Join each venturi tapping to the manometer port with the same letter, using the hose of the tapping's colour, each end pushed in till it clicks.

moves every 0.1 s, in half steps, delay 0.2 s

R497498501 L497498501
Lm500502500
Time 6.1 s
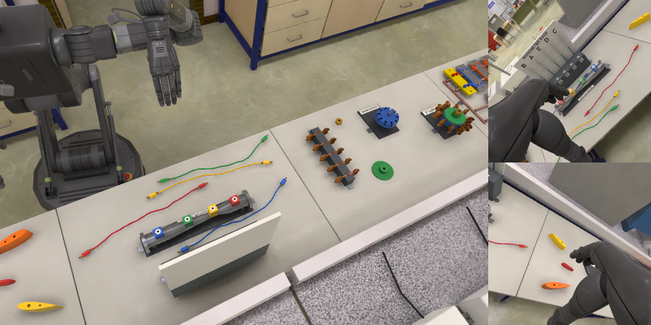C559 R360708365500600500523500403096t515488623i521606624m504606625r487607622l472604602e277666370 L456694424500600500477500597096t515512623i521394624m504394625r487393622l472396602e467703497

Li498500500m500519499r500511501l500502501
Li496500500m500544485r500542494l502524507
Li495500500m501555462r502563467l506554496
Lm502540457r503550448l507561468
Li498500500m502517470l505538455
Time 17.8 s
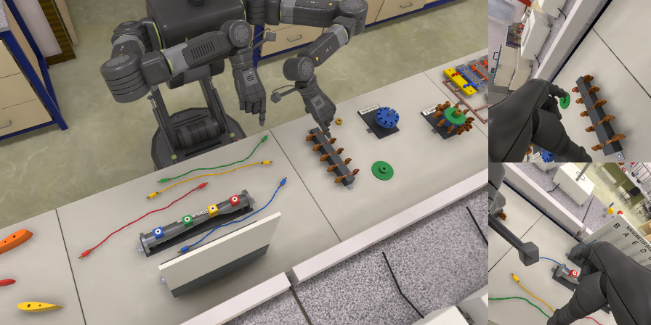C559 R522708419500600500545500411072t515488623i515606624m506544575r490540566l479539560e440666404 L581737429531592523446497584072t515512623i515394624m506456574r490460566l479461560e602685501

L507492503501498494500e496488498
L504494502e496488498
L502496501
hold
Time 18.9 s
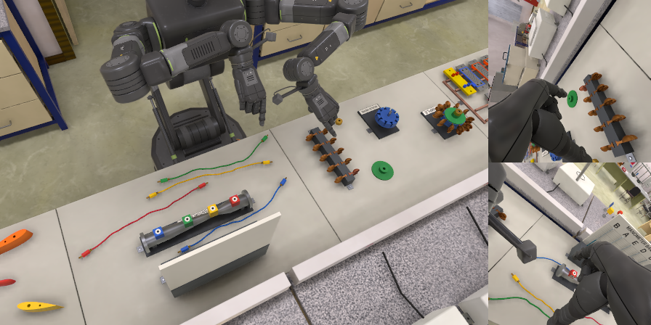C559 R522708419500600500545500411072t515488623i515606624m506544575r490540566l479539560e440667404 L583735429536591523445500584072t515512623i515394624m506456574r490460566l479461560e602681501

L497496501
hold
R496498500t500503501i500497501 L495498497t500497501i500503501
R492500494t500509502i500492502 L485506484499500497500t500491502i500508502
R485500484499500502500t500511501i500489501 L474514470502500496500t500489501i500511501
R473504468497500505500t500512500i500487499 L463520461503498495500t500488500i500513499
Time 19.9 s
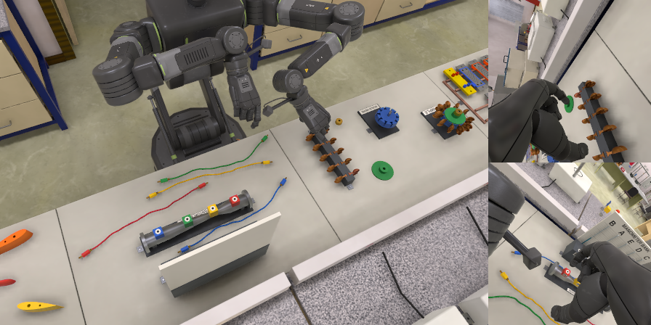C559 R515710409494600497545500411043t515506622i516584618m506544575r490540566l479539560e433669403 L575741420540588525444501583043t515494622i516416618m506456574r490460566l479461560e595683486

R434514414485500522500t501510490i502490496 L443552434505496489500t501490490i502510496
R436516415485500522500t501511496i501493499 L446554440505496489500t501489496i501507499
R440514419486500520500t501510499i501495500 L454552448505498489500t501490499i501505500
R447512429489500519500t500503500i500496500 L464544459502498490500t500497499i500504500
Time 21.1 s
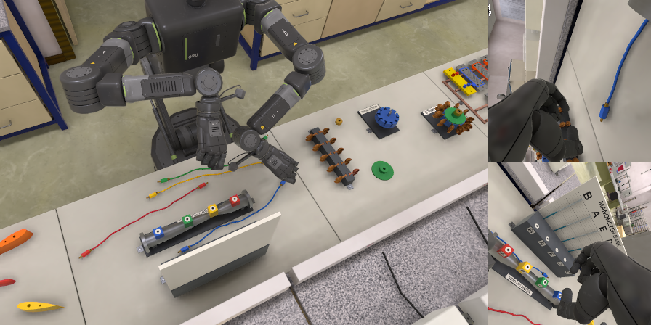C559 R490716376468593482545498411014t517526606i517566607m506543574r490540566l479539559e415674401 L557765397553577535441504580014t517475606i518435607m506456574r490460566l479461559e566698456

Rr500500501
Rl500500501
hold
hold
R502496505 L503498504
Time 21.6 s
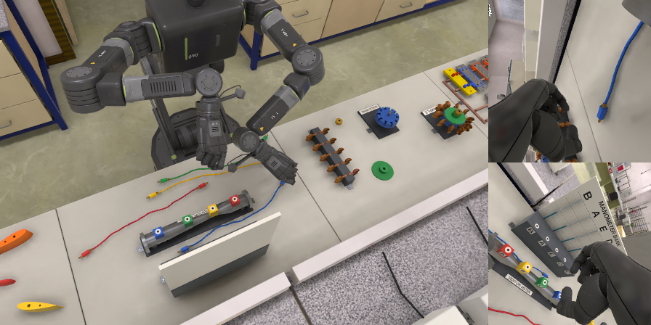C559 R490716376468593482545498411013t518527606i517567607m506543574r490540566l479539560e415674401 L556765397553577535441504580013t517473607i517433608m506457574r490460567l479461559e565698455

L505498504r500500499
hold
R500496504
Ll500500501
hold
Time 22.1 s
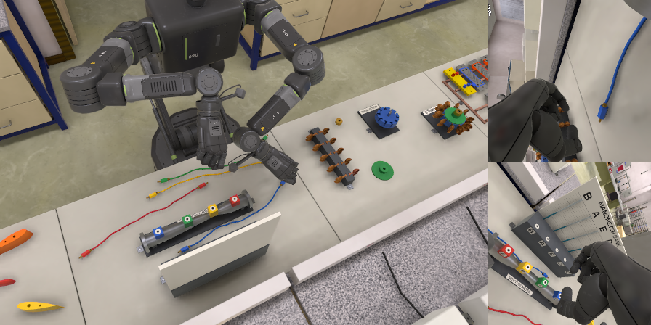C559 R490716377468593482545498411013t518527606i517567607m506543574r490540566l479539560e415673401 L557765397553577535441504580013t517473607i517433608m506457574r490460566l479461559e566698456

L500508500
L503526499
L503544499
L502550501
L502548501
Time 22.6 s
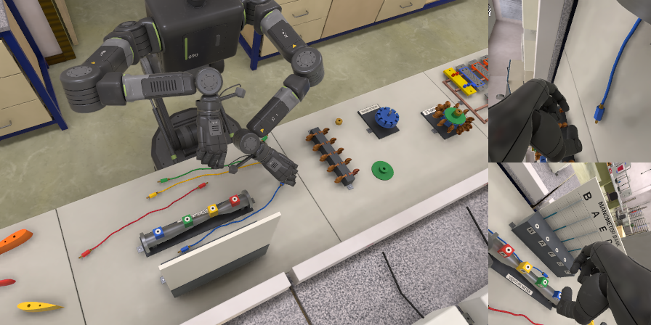C559 R490715377468593482545498411013t518527606i517567607m506543574r490540566l479539560e415673401 L557769397553577535441504580013t517473607i517433608m506457574r490460566l478461560e565700455

L502542501e489524495
L502534501
L499524502
L502514501
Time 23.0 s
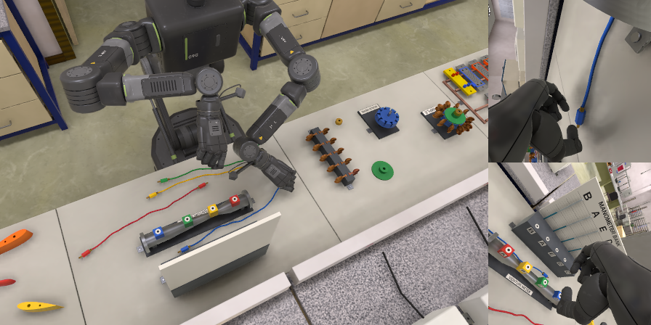C559 R490716377468593482545498411013t518527606i517567607m506543574r490540566l479539560e415673401 L558779397553577535441504580013t517473607i517433608m506457574r490460566l478461560e563707454

L505506498t500499500i500501500
L511500494t500498499i500502499
L512498492t501495498i501505498m500500498r500500499l500500498
L514498493t500499499i500502499m500500499r500500501l501500500
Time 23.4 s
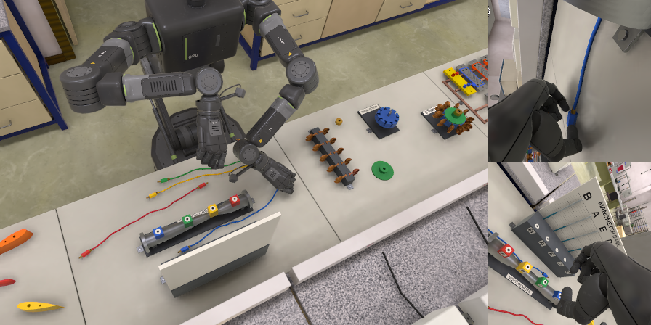C559 R490715377468593482545498411013t518527606i517567607m506543574r490540566l479539560e415673401 L558781396553577535441504580013t517473607i517434608m506457574r490460566l478461560e563708454

L511498494t501497499i501504499m500500499r500500499l501500499
L509498495t500501501i500499501m500500501r500500501l500500501
Lt500500501i500501500r500500499l500499500
Lt500501501i500498501r500500501l500500501
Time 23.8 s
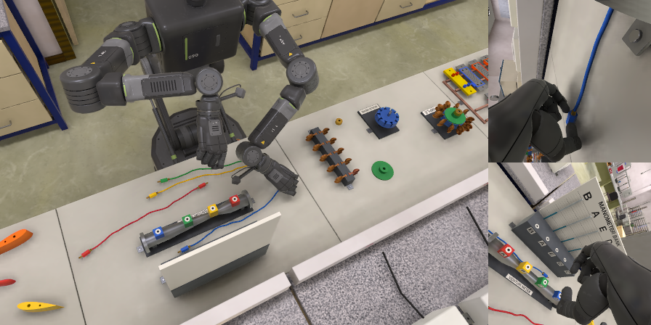C559 R490716377468593482545498411013t518527606i517567607m506543574r490540566l479539560e415673401 L560781394553577535441504580007t518469605i518437607m506457573r490460565l479461559e563708454

Li500499500
hold
L499498502
L494498499
L488500497
L487504499
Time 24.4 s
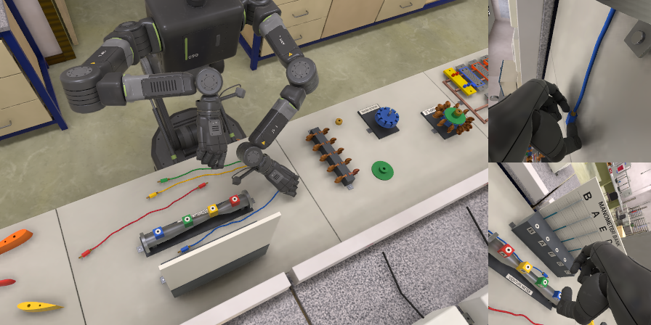C559 R490716377468593482545498411013t518527606i517567607m506543574r490540566l479539560e415673401 L561781394553577535441504580009t518470606i518436607m506457574r490460566l479461560e563708454

L491506500
L497504501
hold
R502498501
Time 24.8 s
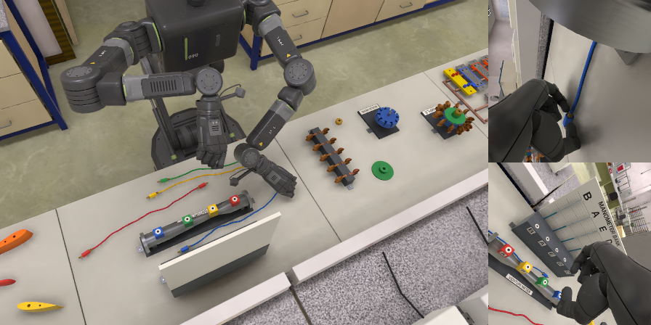C559 R490715377468593482545498411013t518527606i517567607m506543574r490540566l479539560e415673401 L559782393553577535441504580008t516470606i518436607m506457574r490460566l479461560e561709454

Lt502501501
Li499500501
Lt501496501i500504501
hold
Lt501496500i500505500
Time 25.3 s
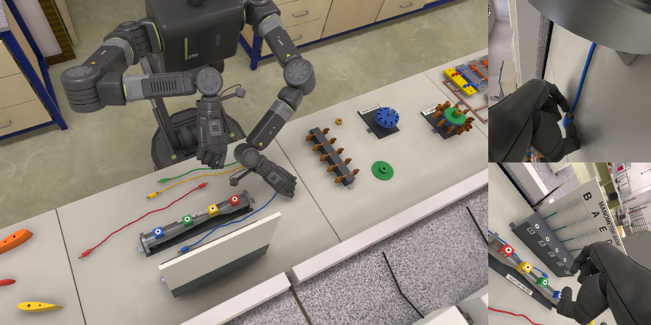C559 R490715377468593482545498411013t518527606i517567607m506543574r490540566l479539560e415674401 L559782393553577535441504580009t516470606i518436607m506457574r490460566l479461560e561710454

Li501505500
L500504504t501498500i501505500
Lt501499498i501504498r500500499l500500499
Lt502492495i502509494m500500497r500500497l501500497
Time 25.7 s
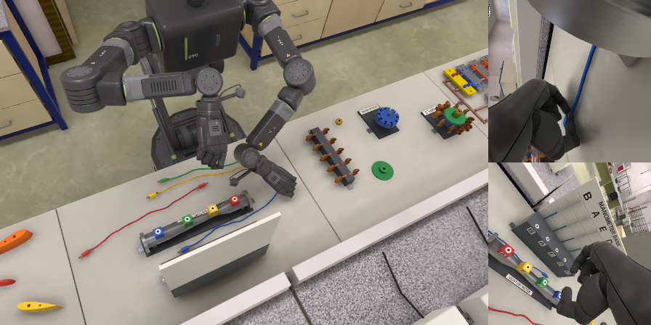C559 R490716377468593482545498411013t518527606i517567607m506543574r490540566l479539560e415674401 L559782393553577535441504580004t517466606i518439608m506457574r490460566l479461560e561709454

Lt503486492i503514491
Lm500500497r500500497l501500497
Lt503485493i503514493m500500497r500500497l501500497
Lm500500497r500500497
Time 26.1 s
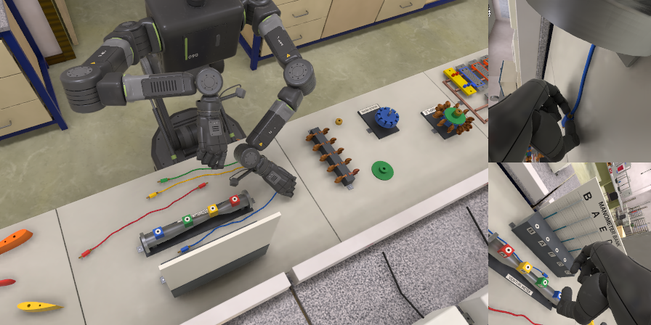C559 R490716377468593482545498411013t518527606i517567607m506543574r490540566l479539560e415674401 L559782393553577535441504580002t517466605i519441606m506457572r490460564l479461558e561710454

Lm500500497r500500497l500500498
L501502503500498500500t503485492m500500497r500500497l500500498
hold
Lm500500497r500499498l500499498
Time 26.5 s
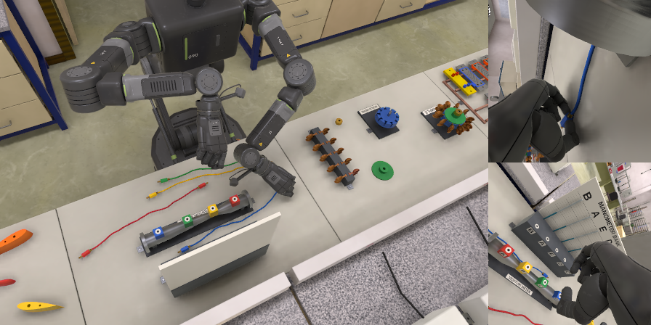C559 R490715377468593482545498411013t518527606i517567607m506543574r490540566l479539560e415673401 L558782393553577535441504580001t517465605i518441607m506457568r490460560l479461555e561710454

L500500504
L500486504500502500500
L502470505499502502500m500499498r499499499l500499499
L507448503498504504500t502487493i503512494e521462507
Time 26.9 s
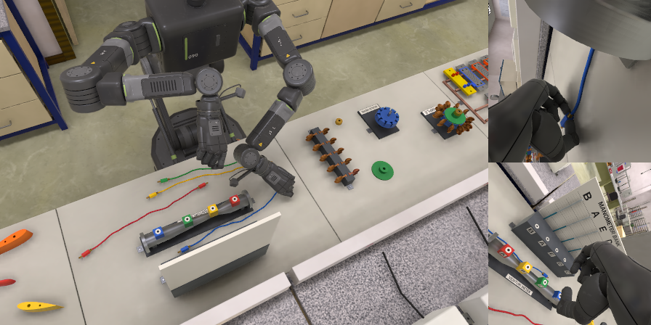C559 R490715377468593482545498411013t518527606i517567607m506543574r490540566l479539560e415673401 L558782393552577535440504580001t517465605i518441607m506456565r491459558l479460552e561710454

L514436502498508504500t500491496i501508497r500499498l500499499e529452514
L530426496499512506500t500494497i499505498m500499499l500499499e541446521
R504500502 L547426493498514508500r500499499e550450530
R518508499 L570430493498514510500r499498499e562454542
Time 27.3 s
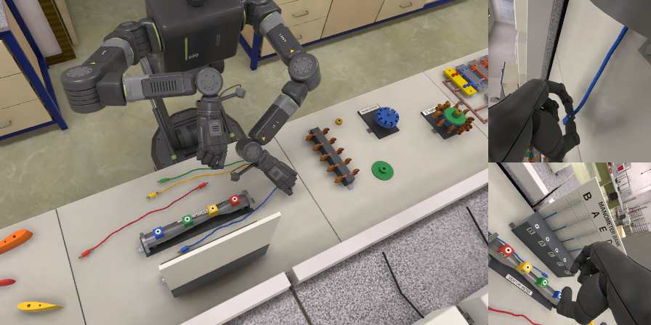C559 R490715377468593482545498411013t518527606i517567607m506543574r490540566l479539560e415673401 L560774393552579533443504582001t517465606i523443607m506455563r490459557l478459551e565703455

R536516495499500502500 L584440495498514510500t502493496e565462550
R554530492497500505500 L596452503498514508500e565470555
R565538488494500508500 L601462510499512506500e562478557
R574550488493500510500 L602472517498508504500e557486557
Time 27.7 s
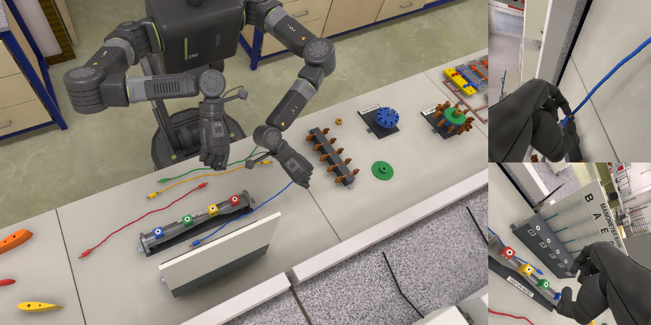C559 R493717376468593482545498411013t518527606i517567607m506543574r490540566l479539560e418674401 L571761391550582527450501587003t517466606i519442607m506455562r490457555l478458551e576694462

R579560486492500512500 L604480524e550490554
R582568485492498512500 L603486530
R580570484490498511500 L599488535500500500500
R575574486490498511500 L594492539
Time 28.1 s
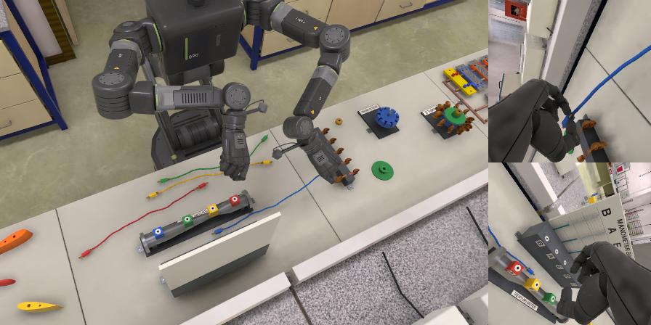C559 R507727373462590479545498411013t518527606i517567607m506543574r490540566l479539560e435677400 L591755394549584524456501590003t518466606i519442607m506455562r490457555l478458551e587690474

R573576485492500512500 L588492539
R568578487492500512500 L577496538e527498546
R563580487492498512500 L568498534
R553576490490498511500 L556498531
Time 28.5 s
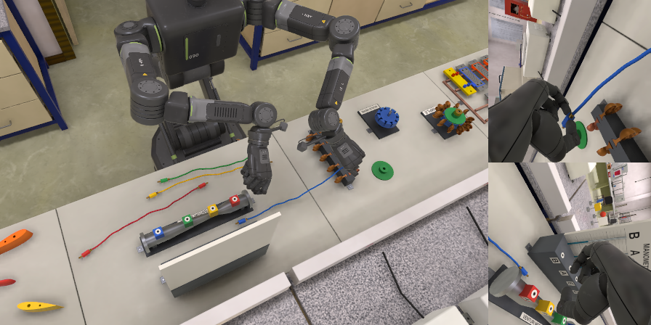C559 R522741369454585474546498411013t518527606i517567607m506543574r490540566l479539560e454685402 L610754400549584524456500590003t518466606i519442607m506455562r490457555l478458551e596691485

R544570490491498509500e565574530 L545498526
R534562494495500506500e547578526 L535498521
R522556495496500505500e534574522 L526496514
R512544497e521556516 L514496509
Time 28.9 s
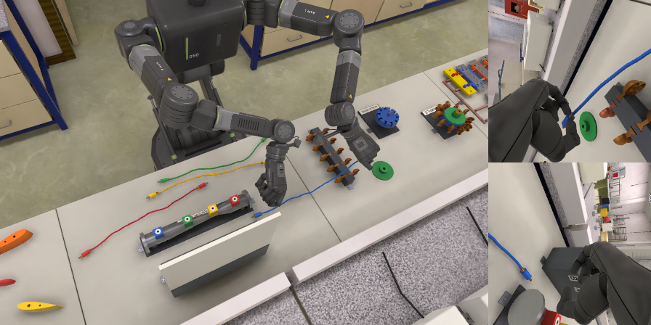C559 R533756367447579469547497412013t518527606i517567607m506543574r490540566l479539560e470696408 L623754406549584524456500590003t518466606i519442607m506455562r490457555l478458551e600691492

R505534498e510546511 L503496504
R500518500e504528506
hold
hold
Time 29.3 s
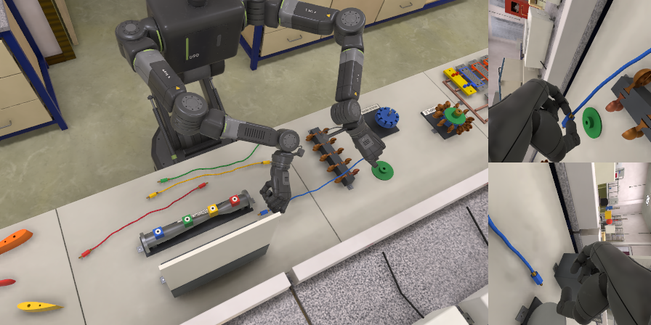C559 R537766366445578468547496412013t518527606i517567607m506543574r490540566l479539560e475708411 L627754408549584524456500590003t518466606i519442607m506455562r490457555l478458551e601691494

hold
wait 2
R494498499 L494496499
hold
hold
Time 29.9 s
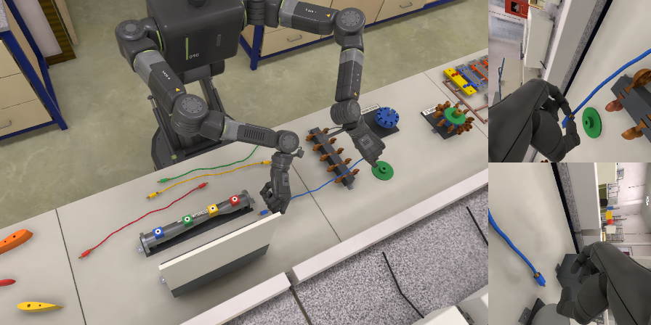C559 R537767366446578468547496412013t518527606i517567607m506543574r490540566l479539560e475709411 L627754408549584524456500590003t518466606i519442607m506455562r490457555l478458551e601691494

hold
R497500501
R498512504t500501500e504520506
R499528506t500504499i501496499m500500498r500500498l500500499e505536509
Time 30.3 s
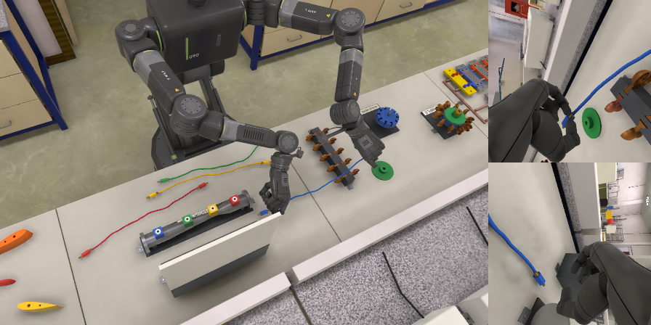C559 R537767366446578468547496412013t518527606i517567607m506543574r490540566l479539560e474709411 L626754408549584524456500590003t518466606i519442607m506455562r490457555l478458551e601691494

R498540508t500501500i500499500m500500499r500500499e508540512
R497542505500502500500t500504499i500497499m500500499r500500499
R498538504t500500501i500500501m500500501r500500501l501500500
R496534503t500501500i500498500r499500500
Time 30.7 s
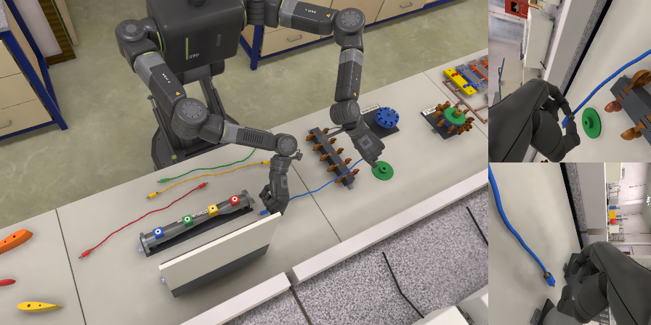C559 R537773366446578468547496412010t518530606i518565607m506543573r490540565l478539559e475714412 L626754408549584524456500590003t518466606i519442607m506455562r490457555l478458551e601691494

R496530503t500499501i500500501r500500501
R497524501
R499518502
R497514501
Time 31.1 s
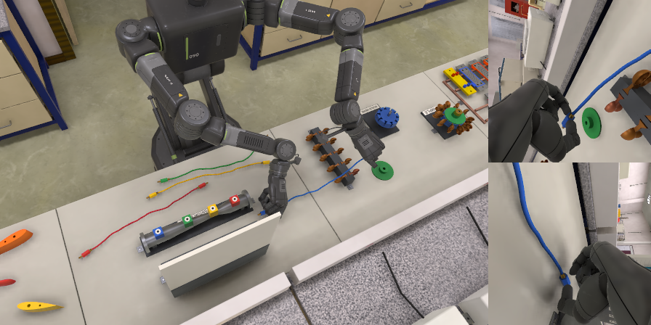C559 R537780367445578469546496411008t518530607i518564608m506543574r490540566l479539559e476718414 L626754408549584524456500590003t518466606i519442607m506455562r490457555l478458551e601691494

hold
hold
hold
R497502501t500505500i500495500
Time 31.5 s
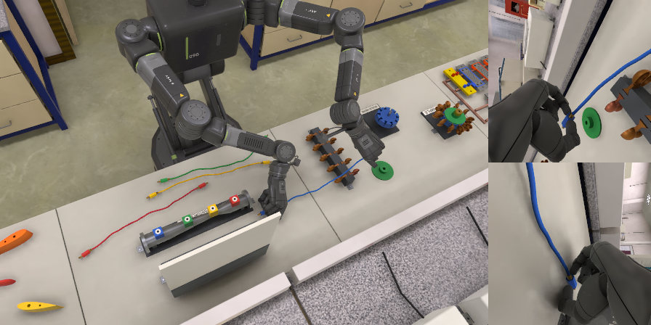C559 R537782367445578468546496411009t517530606i518564608m506543574r490540566l479539559e477720415 L626754408549584524456501590003t518466606i519442607m506455562r490457555l478458551e601691494

hold
Rt501504500i501495500
Ri501495500
Rt501500499i501497498r500500499
Rt501506496i501491495m500500498r500500497l500501498
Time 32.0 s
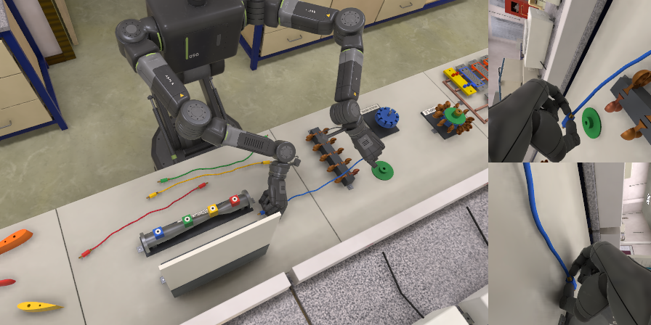C559 R537782367446578468546496411003t517534606i518561608m506543574r490540566l479539559e477720415 L626754408549584524456500590003t518466606i519442607m506455562r490457555l478458551e601691494

R495502502502500501500t502513493i503487492m500500497l500500497
Rt502514492i503486492m500500497r500500497
Rt502515492i502485492m500500497r500500497l501500498
Rm500500497r500500497l501501498
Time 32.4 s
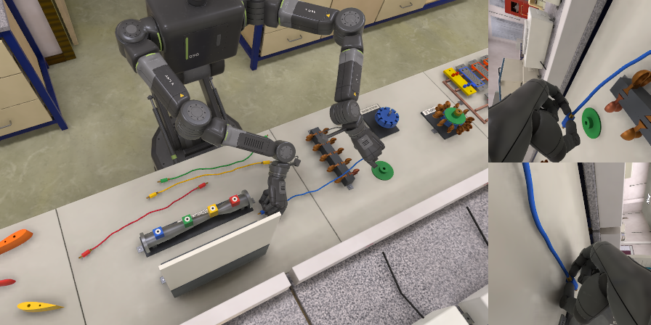C559 R537782367445578468546496411002t517535605i519559607m506543572r490540564l479539558e477720415 L626754408549584524456500590003t518466606i519442607m506455562r490457555l478458551e601691494

Rm500500497r500500497l501501498
Rm500500497r500500497l500500498
hold
Rm500500497r500501497l500500498
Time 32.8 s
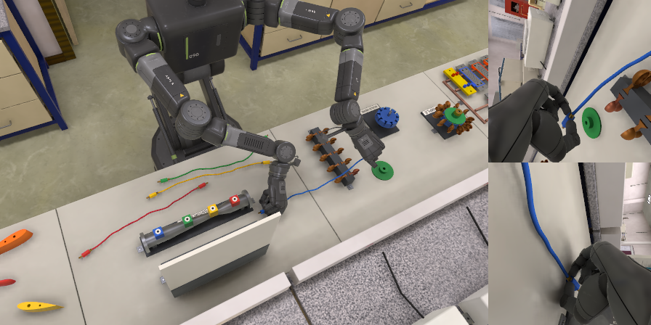C559 R537782367445578469546497411001t517535605i518559607m506543567r491540559l479540554e477720415 L626754408549584524456500590003t518466606i519442607m506455562r490457555l478458551e601691494

R497496501
R496486500 L501496503
R496470500501500498500m500501498r499501499l500501499 L502496505499500502500t500492495i500505498
R493450501499504493500t502510494i502489495 L503494508496498505500
R492442503499506484500t501506497i501494498m500501498r499501499l500501499 L502492510491496509500
